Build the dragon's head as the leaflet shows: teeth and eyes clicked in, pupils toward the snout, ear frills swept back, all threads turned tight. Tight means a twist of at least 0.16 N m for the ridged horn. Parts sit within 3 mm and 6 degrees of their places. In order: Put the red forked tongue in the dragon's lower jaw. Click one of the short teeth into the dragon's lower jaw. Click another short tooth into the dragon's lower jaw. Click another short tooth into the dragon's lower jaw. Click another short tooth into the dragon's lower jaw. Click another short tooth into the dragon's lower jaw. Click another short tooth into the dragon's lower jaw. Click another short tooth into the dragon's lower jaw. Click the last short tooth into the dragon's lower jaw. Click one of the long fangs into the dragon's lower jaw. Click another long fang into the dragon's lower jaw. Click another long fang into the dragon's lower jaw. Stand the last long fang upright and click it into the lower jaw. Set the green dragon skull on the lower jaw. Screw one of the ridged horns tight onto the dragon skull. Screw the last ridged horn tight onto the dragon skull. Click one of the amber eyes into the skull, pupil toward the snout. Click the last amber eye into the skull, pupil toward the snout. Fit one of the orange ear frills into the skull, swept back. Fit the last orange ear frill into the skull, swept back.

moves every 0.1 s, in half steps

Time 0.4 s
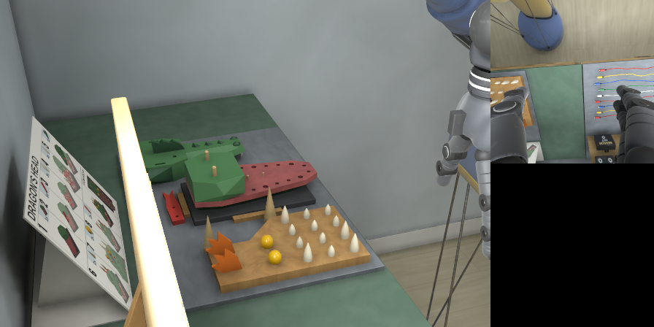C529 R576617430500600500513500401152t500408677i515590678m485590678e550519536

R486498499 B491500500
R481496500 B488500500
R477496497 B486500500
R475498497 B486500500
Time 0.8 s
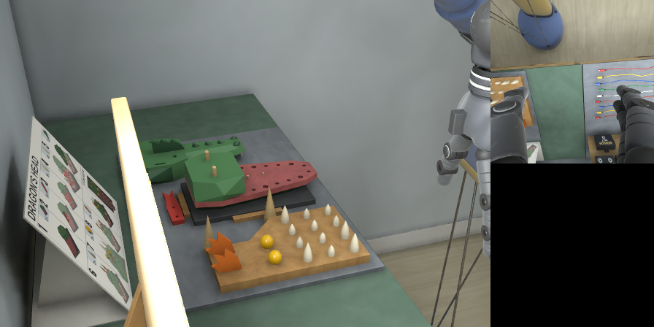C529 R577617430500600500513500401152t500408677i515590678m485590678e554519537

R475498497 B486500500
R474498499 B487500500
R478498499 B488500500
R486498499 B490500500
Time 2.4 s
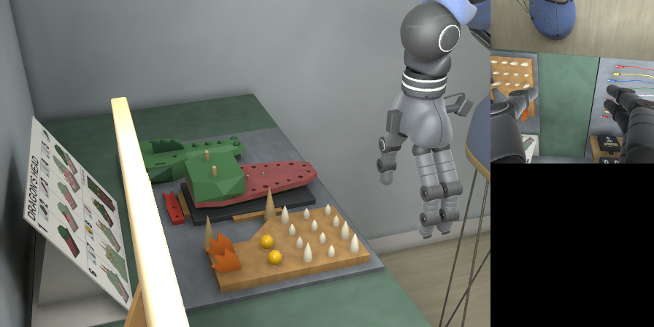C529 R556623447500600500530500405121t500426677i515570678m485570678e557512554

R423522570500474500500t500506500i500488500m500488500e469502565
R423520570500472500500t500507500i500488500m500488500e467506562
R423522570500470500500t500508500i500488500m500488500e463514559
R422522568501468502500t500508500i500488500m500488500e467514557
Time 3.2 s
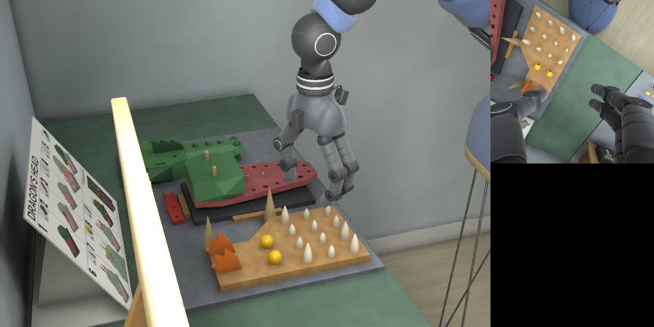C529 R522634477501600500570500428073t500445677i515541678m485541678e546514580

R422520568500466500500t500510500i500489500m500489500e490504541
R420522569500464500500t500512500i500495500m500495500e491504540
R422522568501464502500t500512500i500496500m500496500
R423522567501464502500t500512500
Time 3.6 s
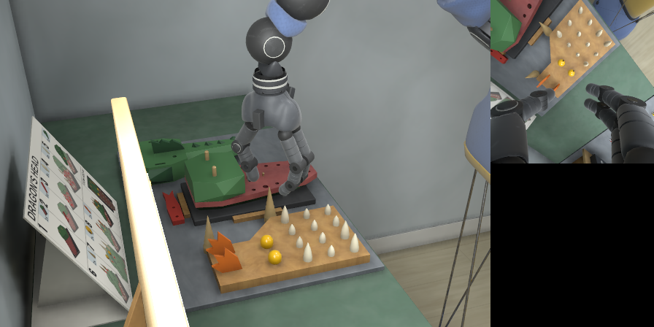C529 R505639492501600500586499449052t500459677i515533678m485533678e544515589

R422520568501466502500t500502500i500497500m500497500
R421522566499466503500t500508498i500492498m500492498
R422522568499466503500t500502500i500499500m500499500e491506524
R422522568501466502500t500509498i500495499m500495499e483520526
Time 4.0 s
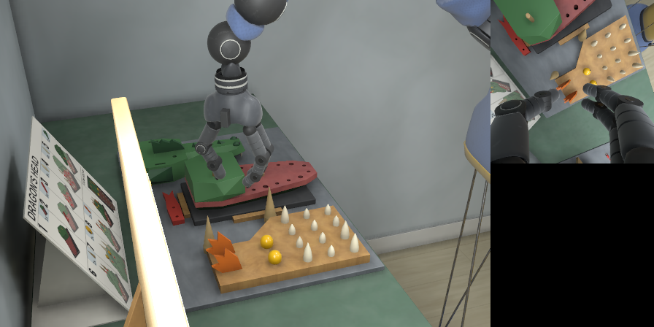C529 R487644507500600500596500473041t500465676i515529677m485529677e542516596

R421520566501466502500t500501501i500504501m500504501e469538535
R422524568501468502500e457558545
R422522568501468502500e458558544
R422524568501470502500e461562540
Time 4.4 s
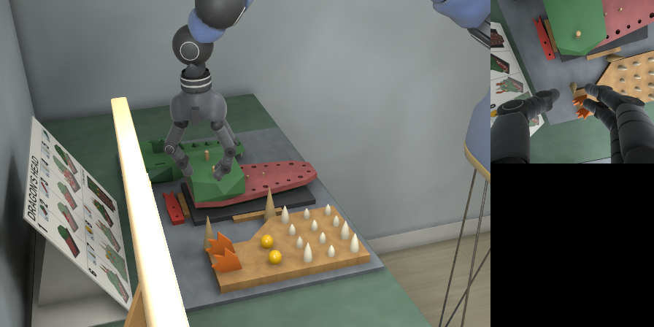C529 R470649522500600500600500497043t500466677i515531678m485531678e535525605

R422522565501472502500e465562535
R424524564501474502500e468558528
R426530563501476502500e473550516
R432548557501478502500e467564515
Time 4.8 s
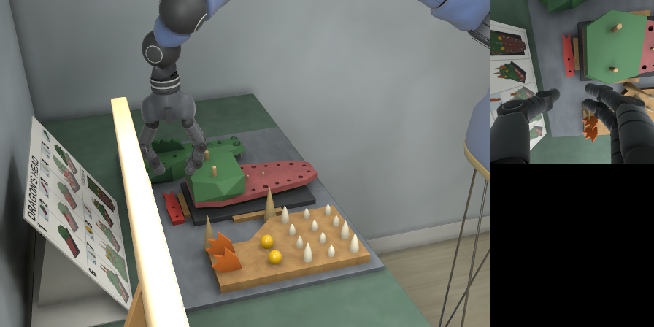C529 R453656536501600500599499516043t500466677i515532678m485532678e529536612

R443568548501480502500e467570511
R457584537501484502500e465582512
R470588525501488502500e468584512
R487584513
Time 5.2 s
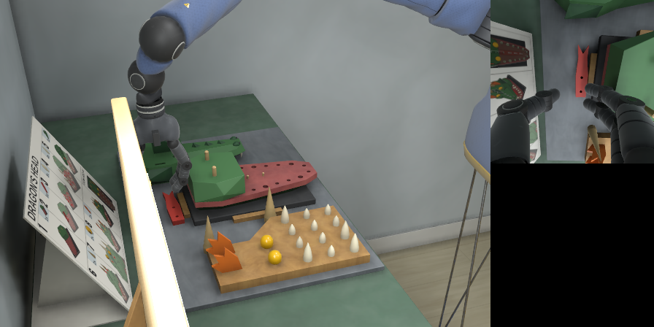C529 R444674544501600500596499526043t500466677i515532678m485532678e522552615

R495570503
R500550500
R502534499
R502514499
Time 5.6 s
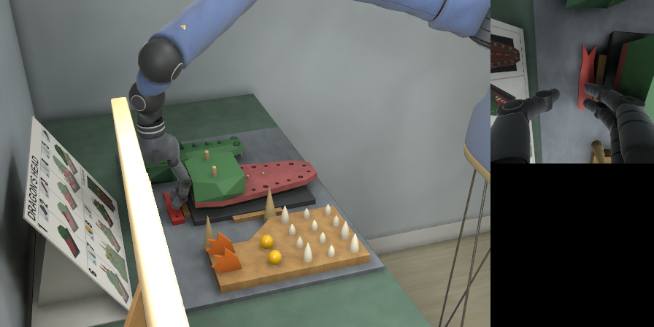C529 R443685544501600500596499526043t500466677i515532678m485532678e519560615

R503504498
hold
hold
hold
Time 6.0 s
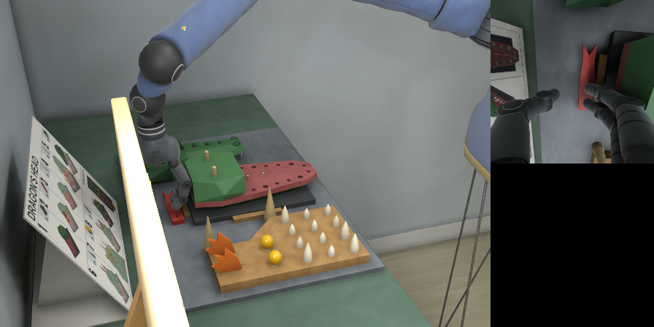C529 R443685544500600500596499526043t500466677i515532678m485532678e519560615

R501504495501500497500
R501512490
R499514491501500497500
R501510497
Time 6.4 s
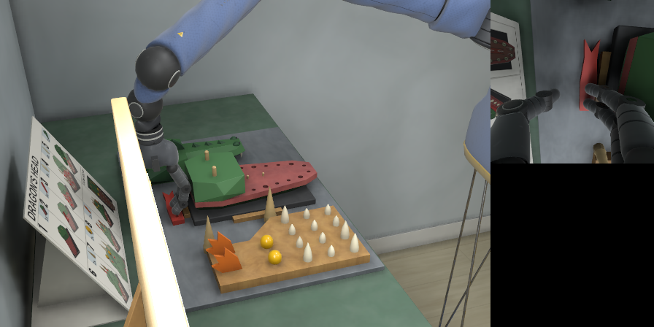C529 R443687543503600501596497526043t500466677i515532678m485532678e519562612

hold
R503504501
hold
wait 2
R502502499i500501501m500501501
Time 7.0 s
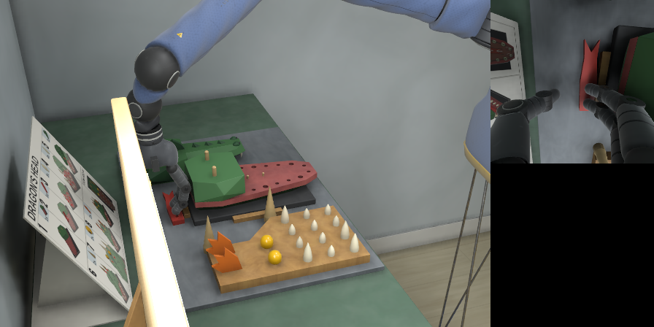C529 R443687543503600501596497526043t500466677i515532678m485532678e518563612

R499500498
R496500498
R491500496
R485500495
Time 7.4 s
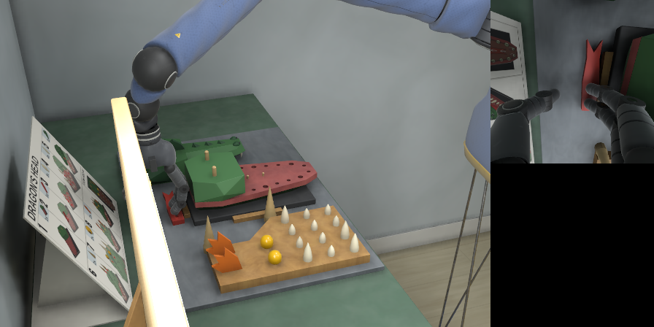C529 R442687542503600501596496526045t500466677i515534679m485534679e518563611

R481500492
R481500492
R481500492i500498500m500498500
R483502494
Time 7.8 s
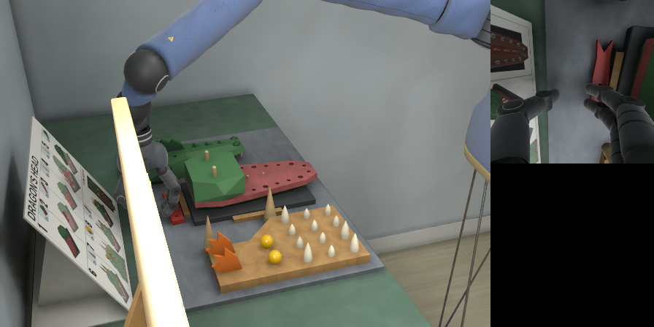C529 R437688541503600501596497526044t500466677i515532678m485532679e518564606

R485500495
R490496495
R495496496
hold
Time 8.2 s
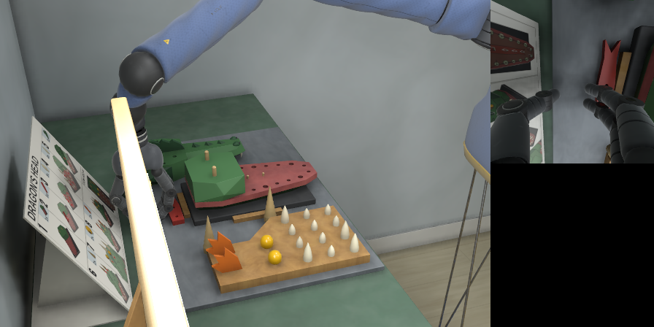C529 R435688540503600501596497526043t500466677i515532678m485532679e517566604

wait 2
R502492499
R504486500
R510484501
R519488505
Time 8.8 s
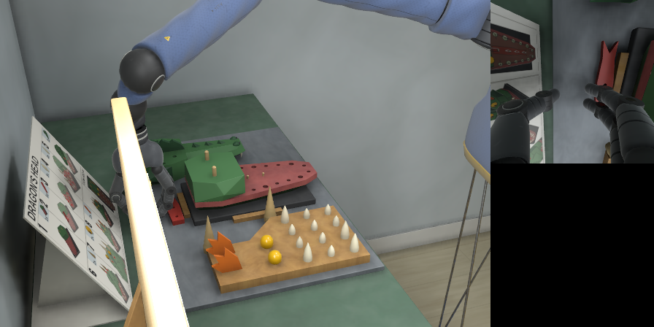C529 R435686540503600501596497526043t500466677i515532678m485532679e518564605

R530492508
R536496509
R531496509
R525496506
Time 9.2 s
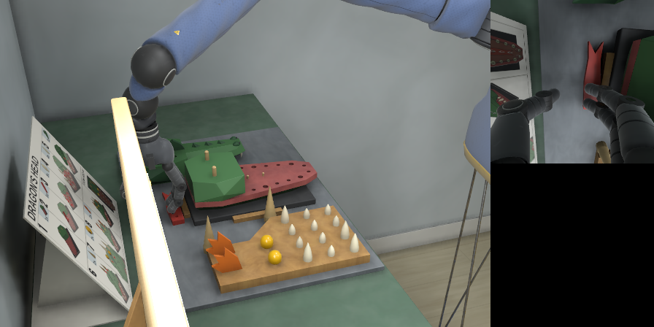C529 R441685543502600501596498526043t500466677i515532678m485532679e518562612

hold
R506498499
hold
hold
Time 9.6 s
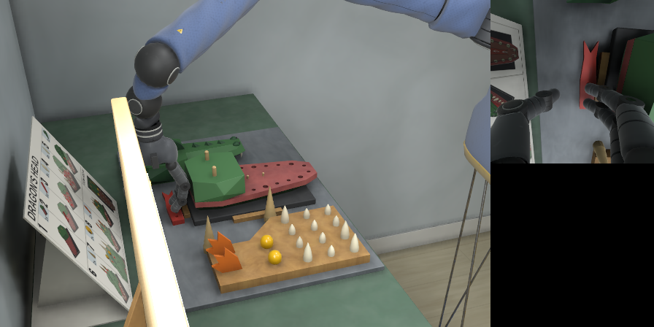C529 R443685543503600501596497526043t500466677i515532678m485532679e519562613

hold
hold
R504496500
R504494500
hold
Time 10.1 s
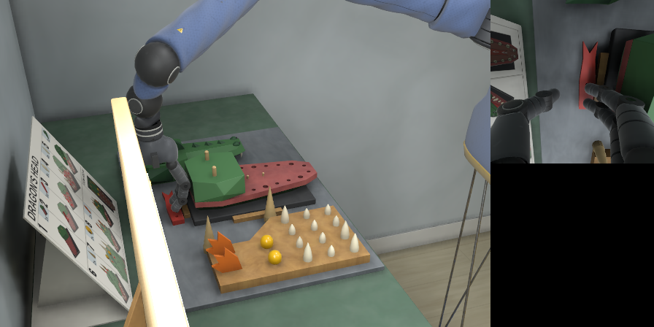C529 R443685543503600501596497526043t500466677i515532678m485532679e519561613

R503496498
hold
hold
R510498489500508500500
R517498478500516500500
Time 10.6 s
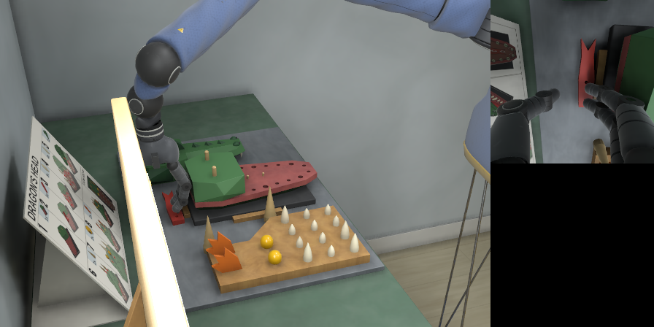C529 R444685542503600500597497523043t500466677i515531678m485532679e519562613

R527498467500522500500
R533498462501528502500i500502500
R536500462501528502500i500507500
R535502469501524502500i500512501
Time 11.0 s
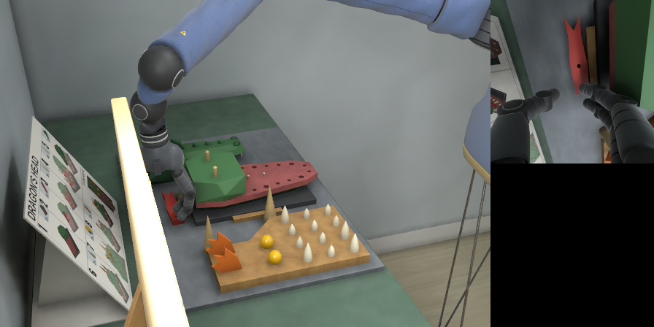C529 R449685535505600500600495506038t500466677i515522677m485532679e518564611

R528506481500516504500i500516501
R515510493i500513500
R505514501i500513500
R504516502i500515501
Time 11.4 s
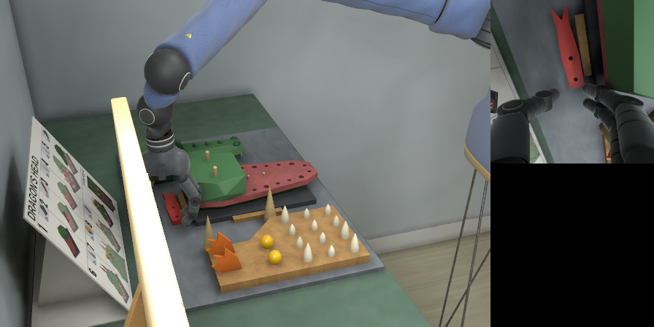C529 R451687533504600500600496500041t500466677i515528676m485532679e518565611

Ri500515502
Ri500515502
R505500504
Ri500508501
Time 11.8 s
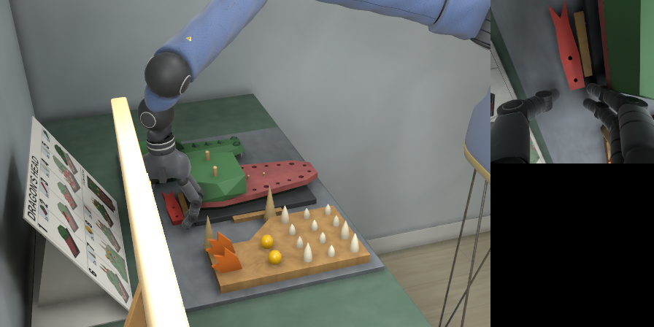C529 R451688533503600500600497500045t500466677i515535678m485532679e517566611

Ri500507501
R500498504499500503500i500506501
R495498503i500505501
R489500502498504501500
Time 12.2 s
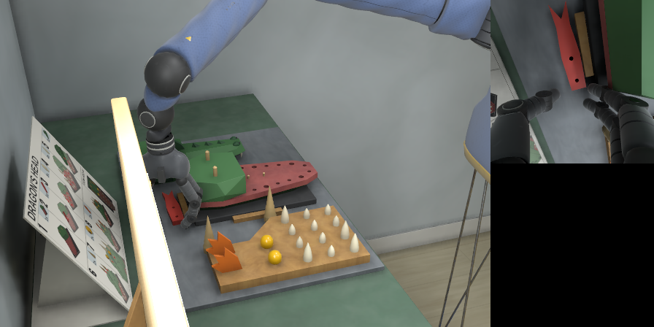C529 R450688533503600500600497498046t500466677i515538679m485532679e517566611

R482500501498506501500i500502501
R474498499500510500500i500498500
R470498497500512500500i500496500
R468498493501512502500i500494500
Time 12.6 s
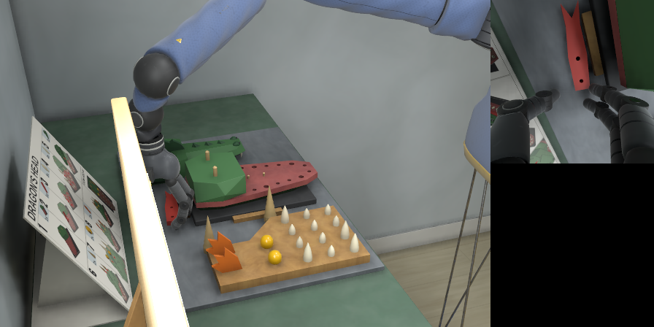C529 R444688533504600500599496490046t500466677i515539679m485532679e517568608

R467498496499512503500i500494499
R470496497499512503500i500493499e496512470
R476498498500512500500i500494499
R483496499501508502500
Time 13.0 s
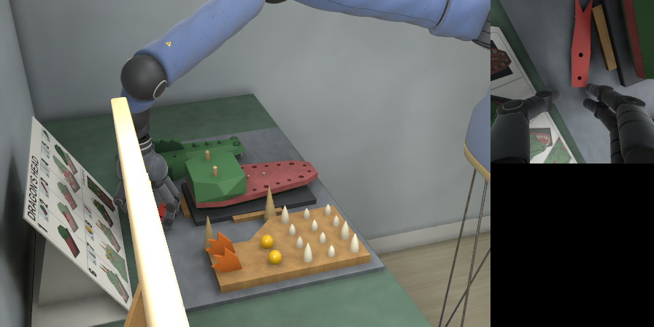C529 R438688532503600500598496481043t500466677i515532678m485532679e516570603

R488498500501506502500
R496496500
Ri500500499
Ri500501500
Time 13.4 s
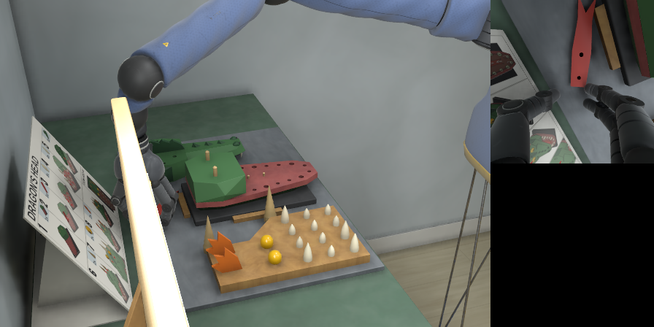C529 R437688533503600500598497480043t500466677i515531678m485532679e516571602

hold
hold
R502490499500506500500
R504484502500510500500
R509482515
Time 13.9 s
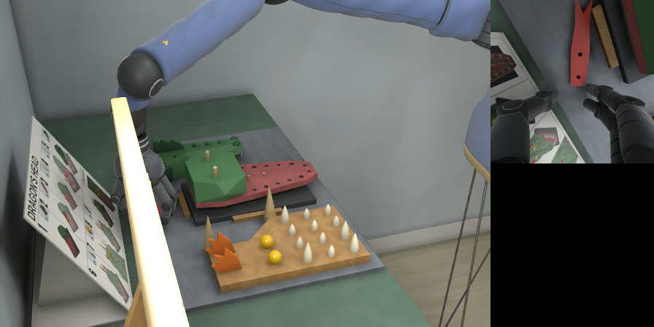C529 R437687533503600500597497476043t500466677i515532678m485532679e516570602

R516486530
R521492543
R524496544
R520498537
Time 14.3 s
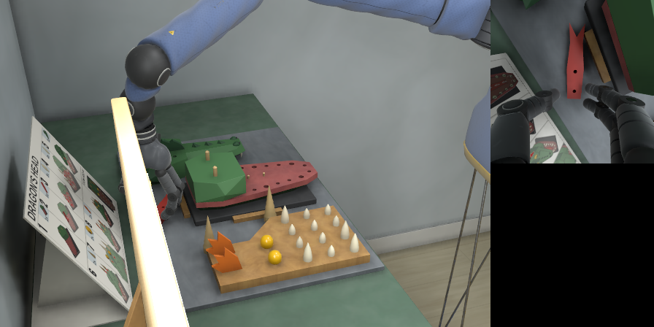C529 R440686541502600500597498475043t500466677i515532678m485532679e517568613

R514498524
R509498511
hold
hold
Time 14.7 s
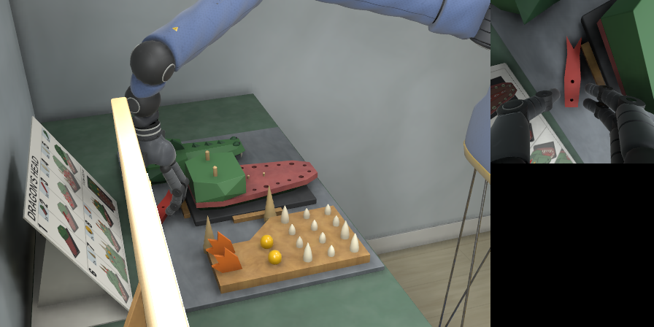C529 R442686545503600500597497475043t500466677i515532678m485532679e517567617

hold
R503504501500502500500t500502499i500499500m500498499
R503512501t500507498i500495499m500494498
R503518501t500502499i500499499m500498499
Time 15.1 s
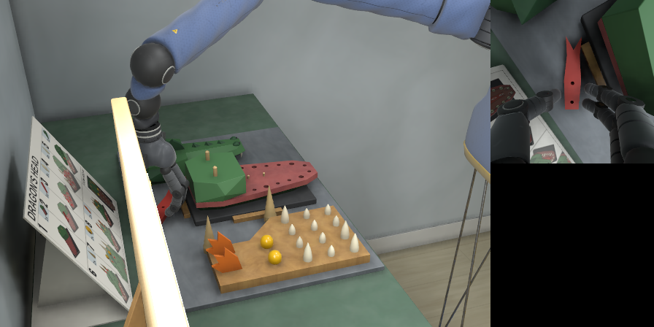C529 R442688545503600499597497475037t500470676i515530678m485528677e517568617

R503516498t500506499i500495499m500495499
R503512498t500500501i500499500m500500501
R502506499t500505500i500496500m500497500
R502504499t500497501i500501501m500502501
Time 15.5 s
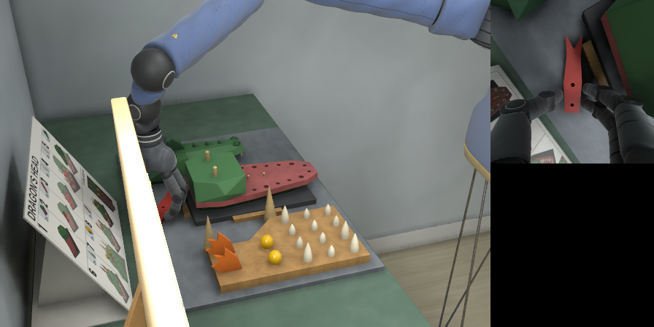C529 R442690545502600499597497475031t500473676i515527677m485527678e517570617

hold
Rt500495502
Rt500495502
Rt500500502i500496500m500496500
R503502498t500502501i500495500m500495500
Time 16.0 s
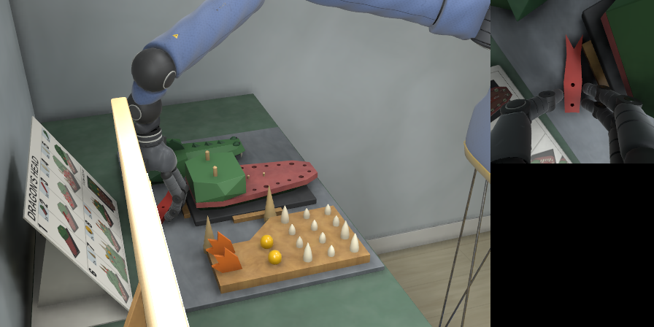C529 R442690545502600499597498474031t500473676i515527678m485527678e517570617

R503500498t500503501m500495500
R504500500t500504500i500495500m500495500
Rt500499500i500499500m500499500
Rt500504499i500497499m500497499
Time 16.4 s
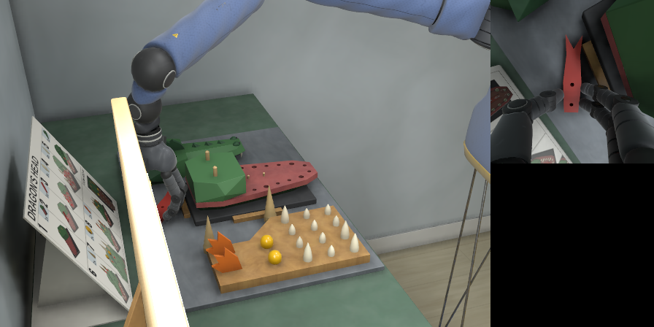C529 R442690545502600499597498475028t500473677i515524678m485524678e517570617

Rt500508497i500495498m500495498
Rt500512496i500493497m500493497
R503500498
R503496498
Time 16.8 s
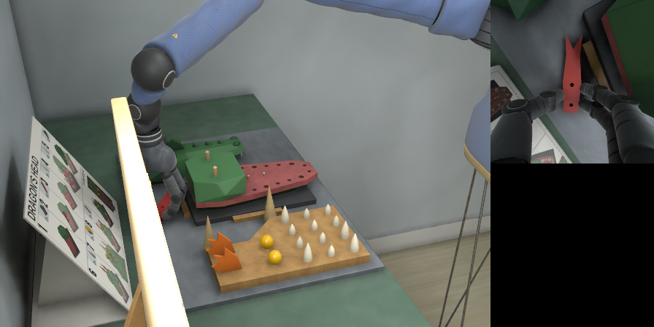C529 R442690545502600499597498475026t500474676i515523677m485522677e517570617

R503490498
R503482498t500510497m500493498
R503472498i500493498
R502456499
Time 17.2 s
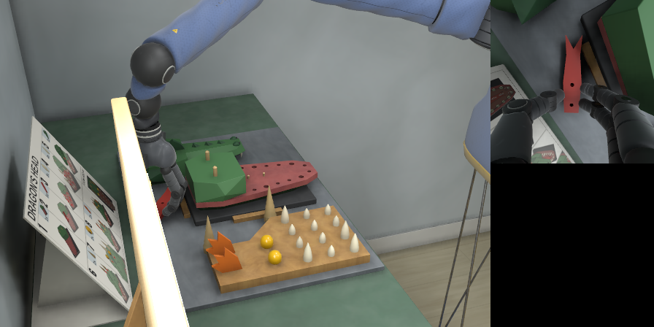C529 R442686545503600499597497475026t500475676i515523677m485523677e517568618

R502438499
R504416500e511458491
R506402499500502500500e516446492
R518404503500508500500e519442500
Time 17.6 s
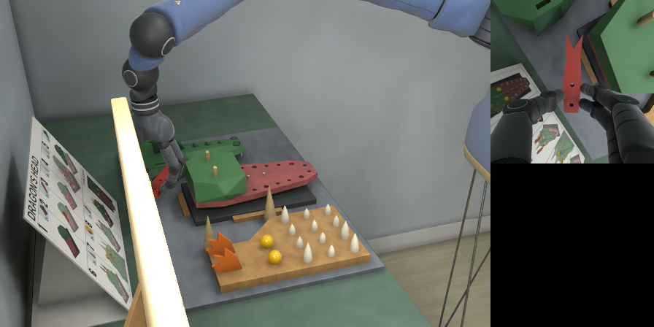C529 R443669545502600499596498473026t500475676i515523677m485523677e520559618

R534418510502518499500e523440512
R559438521502530499500e524454544
R579454527500540500500e527458565
R592474533499546498500e529466576
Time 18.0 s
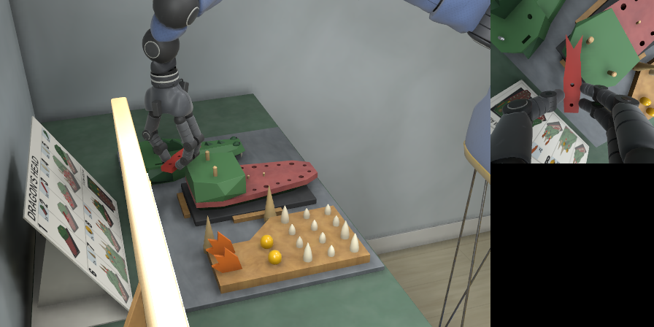C529 R456657550501600499587498451026t500475676i515523677m485523677e526546628

R598486532501550497500e526482578
R597496530501554497500e520504579
R593498531499554498500e520508577
R593500531499554498500e528490567
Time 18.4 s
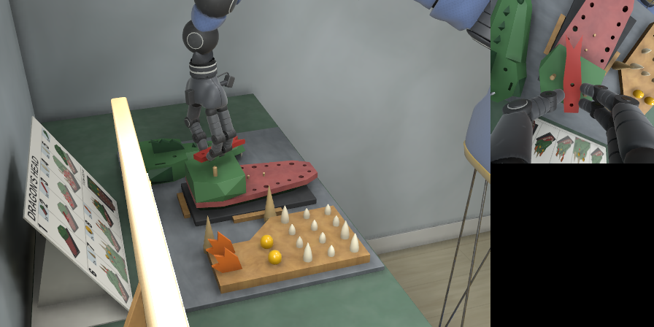C529 R475656557501600498563498422026t500475676i515523677m485523677e532544646

R597498530501552497500e531486563
R600500531501550497500e527500565
R596510531501546497500e521516567
R578526525499536498500e513526553
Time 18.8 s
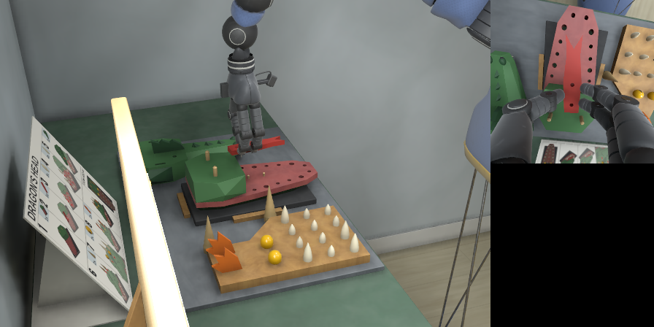C529 R495657564500600497532498405026t500475676i515523677m485523677e539542660

R557542517501524497500
R531556509501512497500
R513562502
R503554498
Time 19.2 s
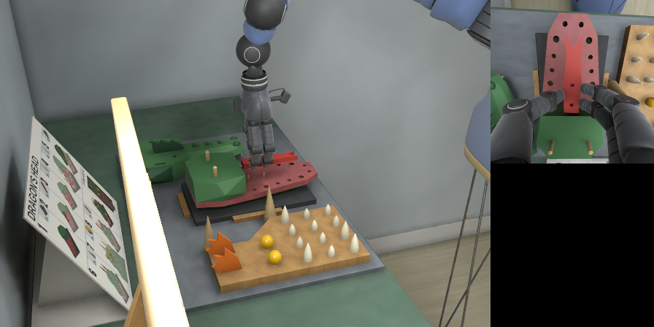C529 R500670566501600498524498403026t500475676i515523677m485523677e537549664

R503536498e489524502
R503514498e497510502
R503502498e498504501
hold
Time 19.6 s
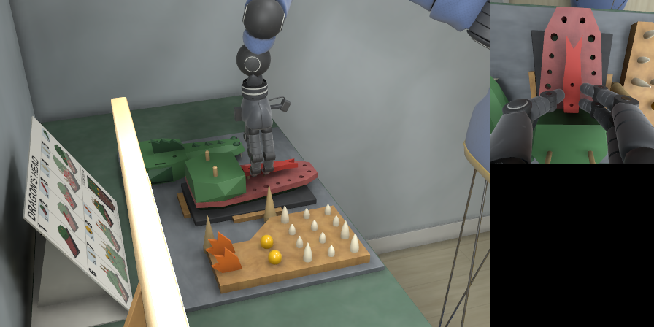C529 R501673566501600498524497403026t500475676i515523677m485523677e536551664

hold
hold
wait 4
R501498497
R498498497503500501500
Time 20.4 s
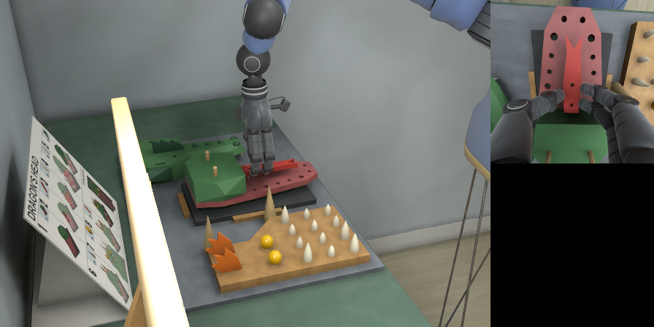C529 R500673566501600497524497403026t500475676i515523677m485523677e536551663

R498500497
R498502497
R502506499
R502506499
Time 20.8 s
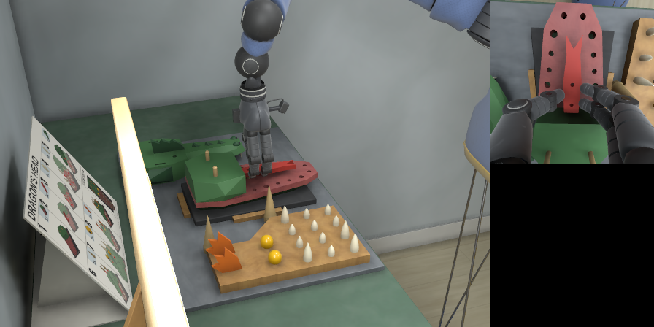C529 R500675565501600499524498403026t500475676i515523677m485523677e535552662

R502506499
R502506499
R503506498
R503504498
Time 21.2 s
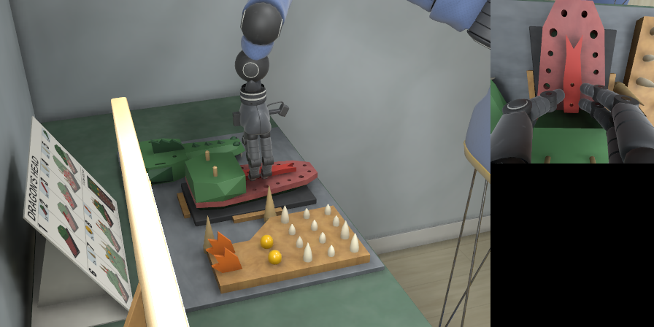C529 R500677566500600499524498403026t500475676i515523677m485523677e535553662

R503504498
R502504499
hold
R502498499
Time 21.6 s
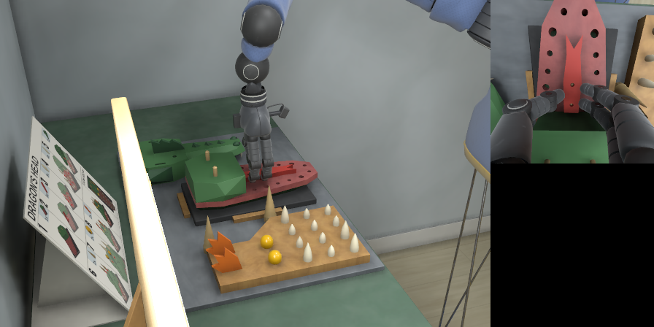C529 R500678566500600499524499403025t500475676i515523677m485523677e534553662

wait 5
Rt500508498i500494499m500494499
Rt500503499i500497499m500497499
Rt500499500i500501500m500501500
Rt500498500i500502500m500502500
Rt500497500i500503500m500503500
Rt500496500i500504500m500504500
Rt500496500
Rt500496500
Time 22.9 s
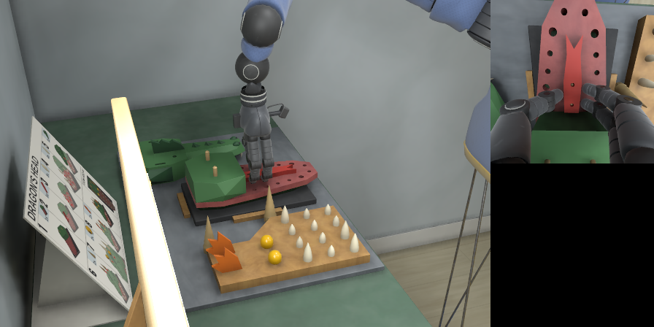C529 R500678566500600499524499403034t500471676i515528678m485528678e534553662

hold
R502492496
R502484496
R503470498i500501500m500501500
